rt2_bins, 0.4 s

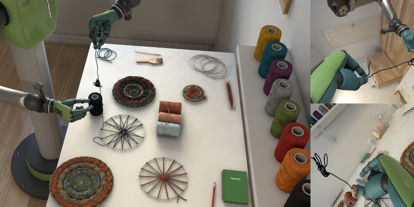R 467 -134 204, 52 85 -5, 85 -52 0, 11, tips 15 29 125, 15 66 126, 6 43 74, -10 40 66, -21 39 60. L 490 -77 482, 39 -79 -48, 89 45 -1, 0, tips 15 -42 124, 17 -51 126, 7 -45 63, -10 -43 56, -22 -42 51. Camera 1244 -955 1408, -34 59 -73, 85 53 4

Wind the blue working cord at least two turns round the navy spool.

0 142 153 139 128 128 128 244 128 130 128 128 126 128 128 128 128 128 128 128 128 128 128 128 128 128 128 128 128 255 128 128 128 128 128 128 128 128 128 128 128 128 128 128 128
